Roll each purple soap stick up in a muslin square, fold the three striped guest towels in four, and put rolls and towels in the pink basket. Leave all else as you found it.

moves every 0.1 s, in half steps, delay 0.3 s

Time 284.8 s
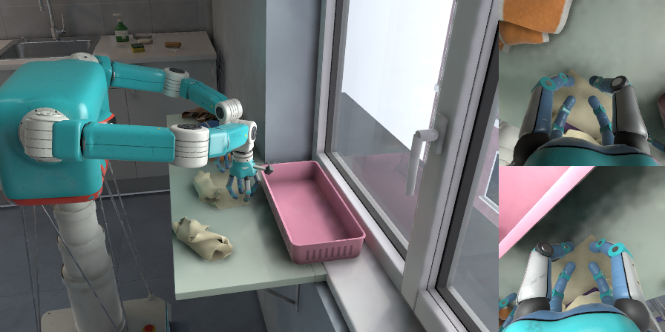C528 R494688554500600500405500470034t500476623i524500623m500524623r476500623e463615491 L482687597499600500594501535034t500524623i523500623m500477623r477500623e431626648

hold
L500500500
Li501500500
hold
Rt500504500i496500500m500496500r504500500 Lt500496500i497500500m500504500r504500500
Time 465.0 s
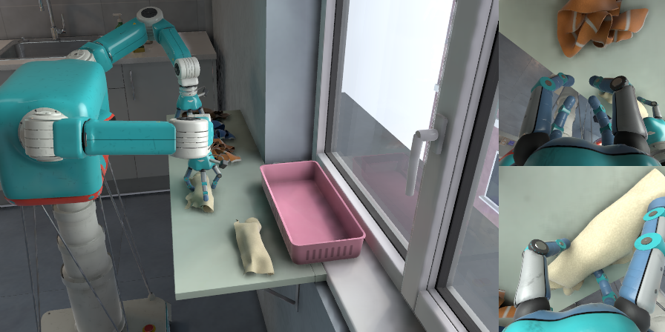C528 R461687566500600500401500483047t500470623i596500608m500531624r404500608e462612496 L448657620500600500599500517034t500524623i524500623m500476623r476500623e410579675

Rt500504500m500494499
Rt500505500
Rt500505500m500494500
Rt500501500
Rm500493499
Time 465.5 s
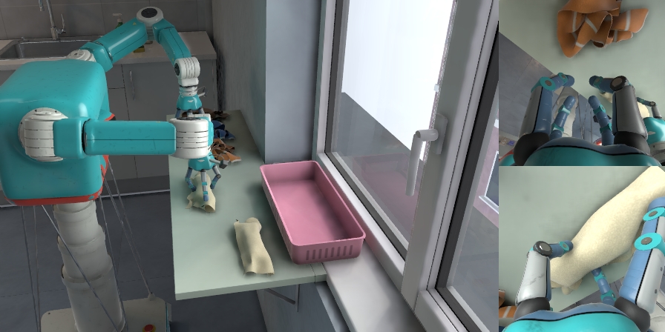C528 R461687566500600500401500483039t500474624i596500608m500527624r404500608e462612496 L448657620500600500599500517034t500524623i524500623m500476623r476500623e410579675

Rt500508497i499500501m500490496r501500501
Rt500516494i495500504m500481492r503500503
Rt500522490m500473486r505500504
Ri495500504r505500504
Ri495500504r505500504
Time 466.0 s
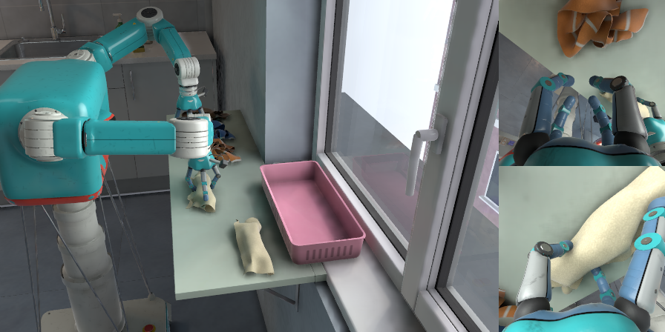C528 R461686566500600500401500483038t500474624i596500609m500526624r404500609e462612496 L448657620500600500599500517034t500524623i524500623m500476623r476500623e410579675

Ri495500504r505500504
Ri494500504r505500504
Ri494500504r506500504
Ri494500504r506500504
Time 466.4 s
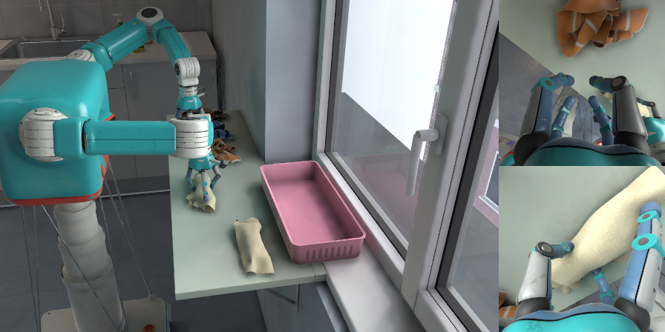C528 R461687566500600500401500483037t500476623i590500614m500526624r410500613e462612496 L448657620500600500599500517034t500524623i524500623m500476623r476500623e410579675

Ri494500503r506500504
Ri494500503r506500503
Ri494500503r505500503
Ri495500503
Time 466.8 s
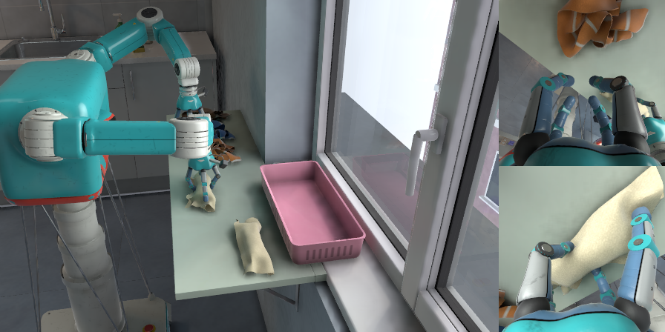C528 R461687566500600500401500483037t500476623i583500618m500526624r416500618e462612496 L448657620500600500599500517034t500524623i524500623m500476623r476500623e410579675

R498490499i496500502r504500502
R499480497r502500501
R500468496
R499458493r501500500
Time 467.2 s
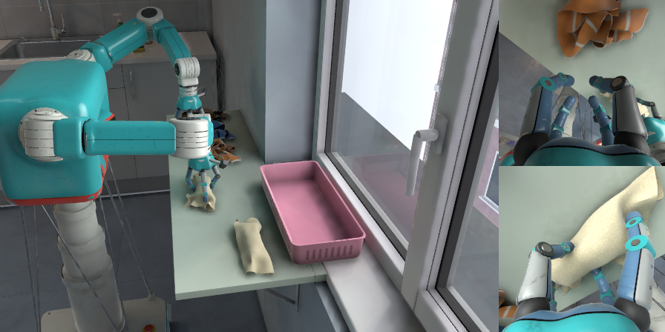C528 R461686566500600500401500483037t500476623i577500621m500526624r421500621e462611496 L448657620500600500599500517034t500524623i524500623m500476623r476500623e410579675

R503460477
R507468459
R509474442r502500501e504476442
R512478432e502476434
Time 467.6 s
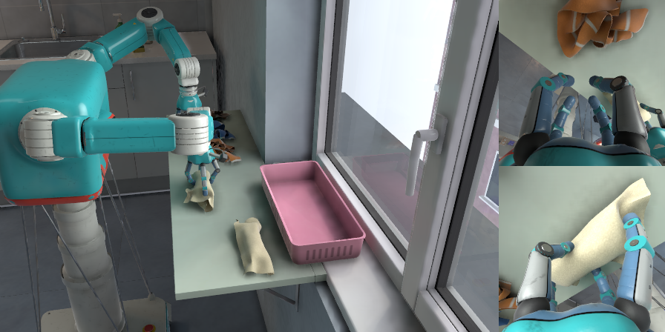C528 R462679563500600500401500483037t500476623i576500622m500526624r423500621e463607493 L448657620500600500599500517034t500524623i524500623m500476623r476500623e410579675

R512480428499500502500
R512482428
R513484428
R513486428
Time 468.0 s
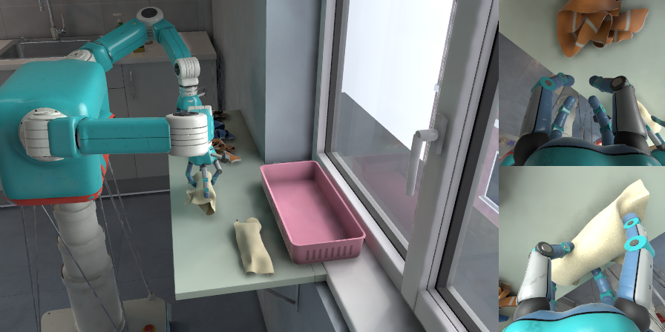C528 R465674549500600500401500483037t500476623i576500622m500526624r425500622e463602478 L448657620500600500599500516034t500524623i524500623m500476623r476500623e410578675

R512492428
R510498427
R512502428e478488436
R512504428
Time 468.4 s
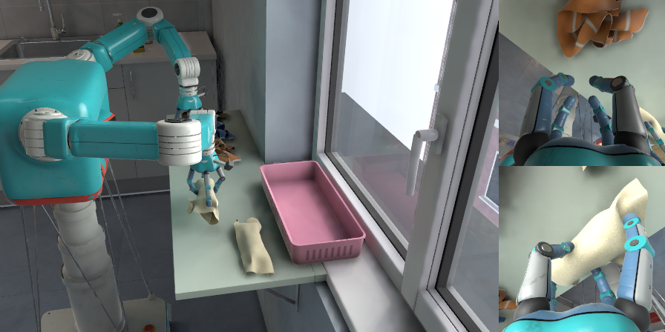C528 R468672533499600500401499483037t500476623i576500622m500526624r425500622e461600463 L448657620500600500599500517034t500524623i524500623m500476623r476500623e410578675

R512502428
R512502426
R512502426
R512504428
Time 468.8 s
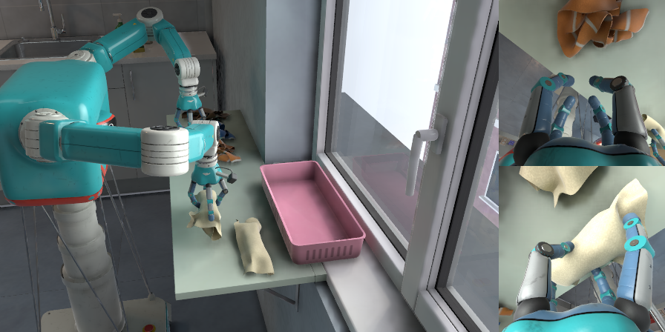C528 R471674516499600500401500483037t500476623i576500622m500526624r425500622e455599449 L448657620500600500599500517034t500524623i524500623m500476623r476500623e410579676

R511504429
R511504429
R510508445
R506516465
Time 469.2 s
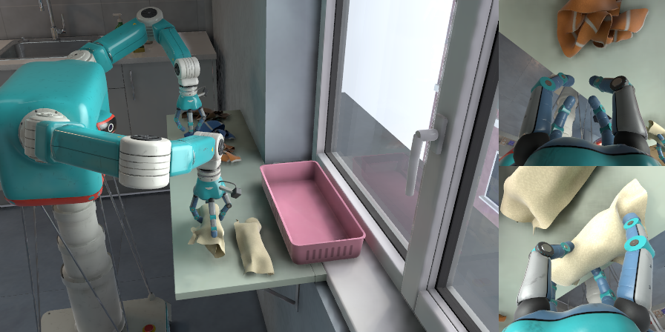C528 R474675500500600500401500483037t500476623i576500622m500526624r425500622e447598437 L448657620500600500599500517034t500524623i524500623m500476623r476500623e410579676

R502522483
R498526495
R494524499e504508504
R491520500e504504502
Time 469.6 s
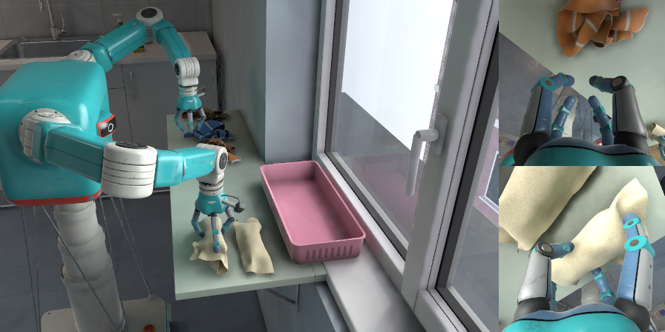C528 R475679491500600500401500483037t500476623i576500622m500526624r425500622e443599432 L448657620500600500599500517034t500524623i524500623m500476623r476500623e410579676

R489514499
R487512498
R489510499
R492506498
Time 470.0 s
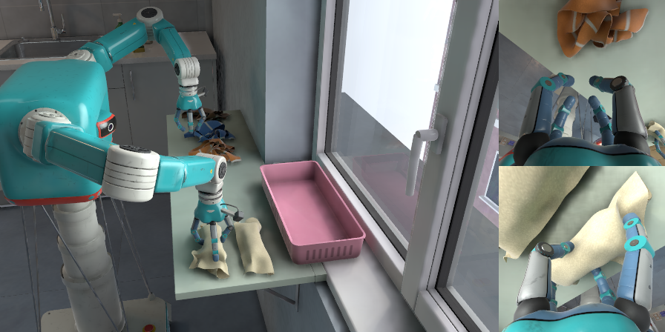C528 R474685491500600500401500483037t500476623i576500622m500526624r425500622e444601432 L448657620500600500599500517034t500524623i524500623m500476623r476500623e410579675

hold
R496498498
hold
hold
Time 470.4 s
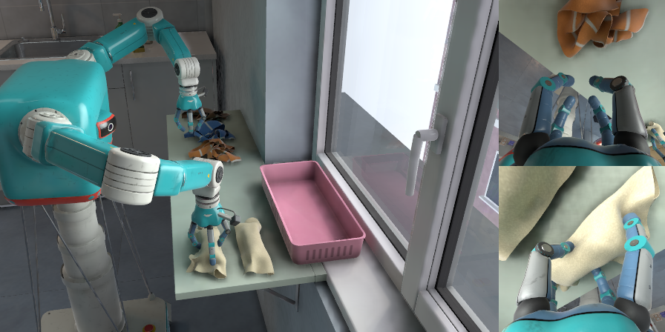C528 R472687491500600500401500483037t500476623i576500622m500526624r425500622e444602432 L448657620500600500599500517034t500524623i524500623m500476623r476500623e410579675

hold
Rt500515494i504500498m500478490r496500498
Rt500502498i512500493m500493496r488500494
Rt500491500i515500491m500507499r484500491
Rt500488500i515500490m500510500r487500492
Rt500489500i512500491m500511500r492500494
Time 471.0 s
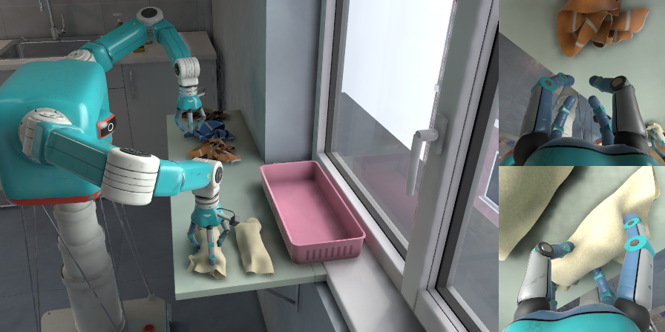C528 R472687491500600500401500483037t500475623i579500620m500526624r421500621e444602432 L448657620500600500599500517034t500524623i524500623m500476623r476500623e410579675

Rt500494500m500507500
Rt500499500i504500497m500503500r497500497
Rr497500497
Rm500499500
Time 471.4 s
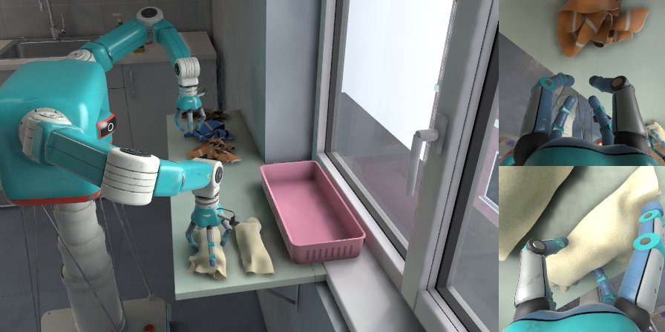C528 R472687491500600500401500483059t500463623i594500610m500536623r409500613e444602432 L448657620500600500599500517034t500524623i524500623m500476623r476500623e410579675

Rm500499500r496500497
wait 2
R499484502r497500497
R499470502r497500497
R500456500
